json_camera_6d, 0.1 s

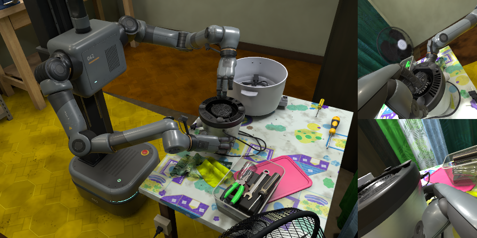R 157 70 1191, 42 -15 89, 88 28 -37, 96, tips 16 -19 118, 30 113 120, 6 108 124, -18 105 121. L 176 -111 1193, 5 83 55, 17 -55 82, 40, tips 17 -18 124, 26 -75 125, 6 -75 125, -13 -40 67. Camera 873, -6 -77 -63
{"right": {"position": [0.157, 0.070, 1.191], "rotation": [0.196, -0.948, -0.252, 0.884, 0.282, -0.373], "gripper": 0.096, "thumb": [0.016, -0.019, 0.118], "index": [0.030, 0.113, 0.120], "middle": [0.006, 0.108, 0.124], "ring": [-0.018, 0.105, 0.121]}, "left": {"position": [0.176, -0.111, 1.193], "rotation": [-0.985, -0.056, 0.166, 0.169, -0.551, 0.818], "gripper": 0.040, "thumb": [0.017, -0.018, 0.124], "index": [0.026, -0.075, 0.125], "middle": [0.006, -0.075, 0.125], "ring": [-0.013, -0.040, 0.067]}}

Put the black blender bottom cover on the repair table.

{"right": {"position": [0.157, 0.069, 1.192], "rotation": [0.195, -0.948, -0.251, 0.884, 0.281, -0.374], "gripper": 0.096, "thumb": [0.017, -0.018, 0.118], "index": [0.030, 0.108, 0.122], "middle": [0.006, 0.108, 0.123], "ring": [-0.018, 0.104, 0.121]}, "left": {"position": [0.176, -0.111, 1.194], "rotation": [-0.985, -0.056, 0.166, 0.169, -0.550, 0.818], "gripper": 0.040, "thumb": [0.017, -0.019, 0.124], "index": [0.026, -0.075, 0.125], "middle": [0.006, -0.075, 0.125], "ring": [-0.013, -0.039, 0.067]}}
